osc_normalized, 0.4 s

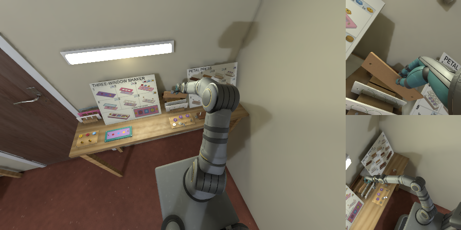R 637 -60 975, 26 15 -95, 95 -22 22, 0, tips 13 32 105, 19 43 106, 3 45 105. Base. Camera 12 139 1542, 59 -16 -79, -26 -96 0

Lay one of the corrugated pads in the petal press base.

[-0.236, -0.046, 0.062, 0.356, 0.013, -0.294, 1.00, 0.000, 0.000, 0.000, 0.000, 0.000, 0.000, 0.000, 0.000, 0.000, 0.000, 0.000, 0.000]
